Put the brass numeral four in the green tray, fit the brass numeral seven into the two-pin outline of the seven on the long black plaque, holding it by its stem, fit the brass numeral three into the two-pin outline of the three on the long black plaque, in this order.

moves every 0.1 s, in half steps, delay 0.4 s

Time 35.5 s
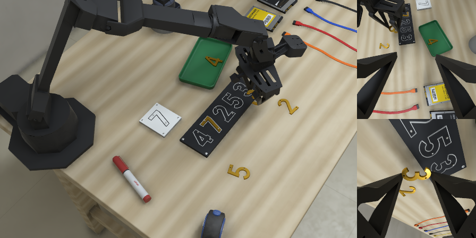C555 R533702406509599506461498592048 L542671453458575449430509571066

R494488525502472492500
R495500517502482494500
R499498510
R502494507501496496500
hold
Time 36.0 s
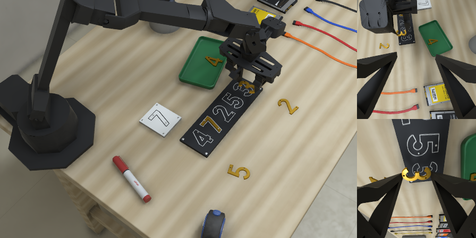C555 R529703414508599511427498568048 L542671453458575449430509571066

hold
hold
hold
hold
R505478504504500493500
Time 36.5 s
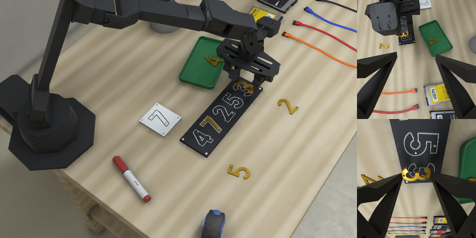C555 R529705415508599511423499564048 L542671453458575449430509571066

R508470502508500488500
R508468502510500486500
R510462501511500485500
R510462501511500485500
R508466502511500485500
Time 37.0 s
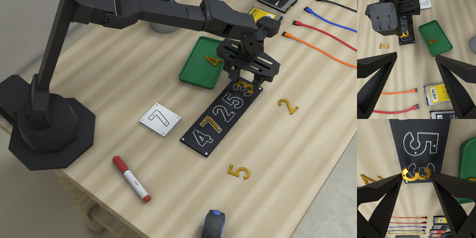C555 R529705416508599512423498564048 L542671453458575449430509571066

R508468502513500485500
R508470502513502485500
R508470502513502485500
R507474504510502486500
R504488507507500490500
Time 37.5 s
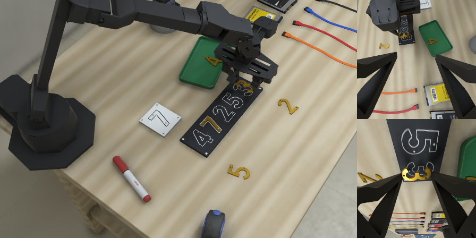C555 R529705416512598518423498563048 L542671453458575449430509571066

R501502509504500495500
R501502509
R501500509
hold
hold
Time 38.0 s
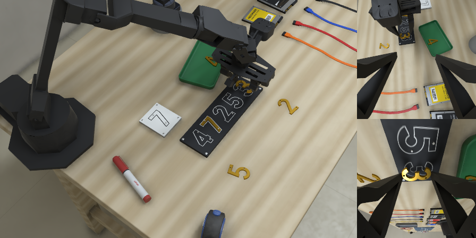C555 R528706417516596524423497563048 L542671453458575449430509571066

R501496504
hold
hold
hold
hold
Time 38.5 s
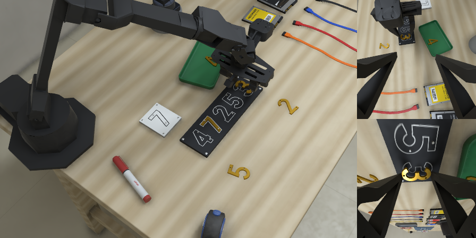C555 R528707418517596524423498563048 L542671453458575449430509571066

R501494504
R499496504
hold
R501494504
R503492505
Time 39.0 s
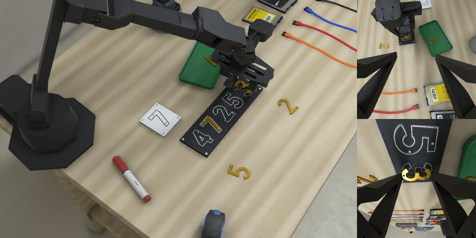C555 R528707418517596524423498563048 L542671453458575449430509571066

hold
hold
hold
hold
R504492507
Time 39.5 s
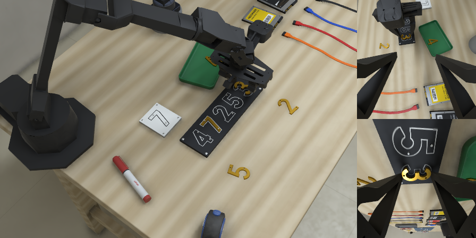C555 R528708417516596524423497564048 L542671453458575449430509571066

R504494507
hold
hold
hold
hold
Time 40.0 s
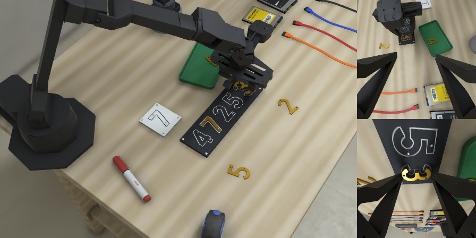C555 R528708418516596524423497563048 L542671453458575449430509571066

hold
hold
hold
hold
R505494504
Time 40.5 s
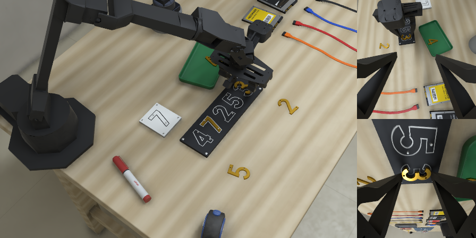C555 R528708418517596524423497563048 L542671453458575449430509571066

hold
hold
hold
hold
hold
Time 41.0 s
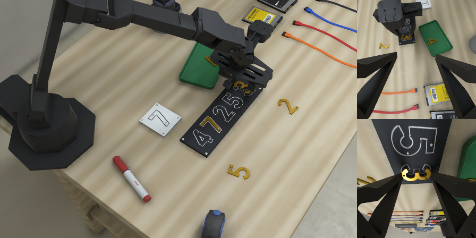C555 R528708418516596524423497563048 L542671453458575449430509571066

hold
hold
R503494503
R504496501
hold
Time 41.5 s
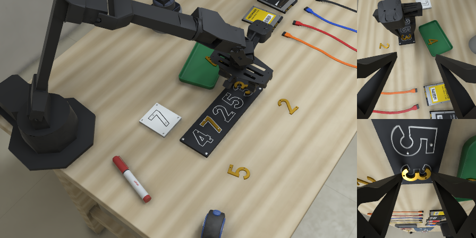C555 R528708418516596524423497563048 L542671453458575449430509571066

hold
hold
R504496501502500499500
hold
hold
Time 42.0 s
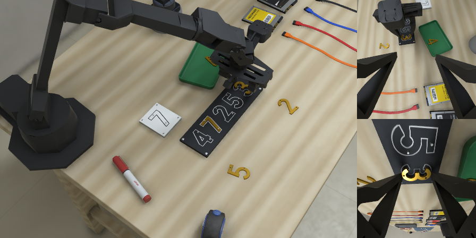C555 R528708418517596524423498563048 L542671453458575449430509571066

hold
R501496502
hold
hold
hold
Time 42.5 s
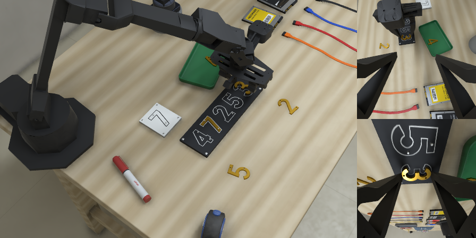C555 R528708418517595525423497563048 L542671453458575449430509571066

hold
hold
hold
hold
hold
